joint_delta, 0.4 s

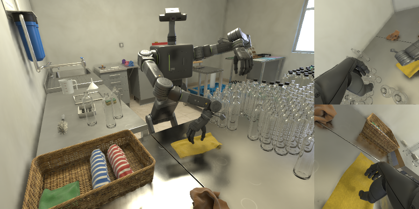R joints 68 7 -99 67 61 -106 160, 459 -101 35, 0 0 -100, -9 -100 0, 47, tips 15 16 124, 21 78 125, 4 78 125, -13 78 122, -28 80 110. L joints 111 56 -90 119 81 -75 50, 442 184 392, 0 0 -100, -96 27 0, 31, tips 15 -24 125, 21 -70 126, 4 -70 126, -13 -71 121, -28 -73 109. Torso joints 363. Base. Camera 1111 -641 604, -84 38 -38, 43 90 -4

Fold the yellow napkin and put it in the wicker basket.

R501502500500499501497501t500500500i500500500m500500500r500500500l500500500 L501498501500501498502501t500500500m500500500r500500500l500500500
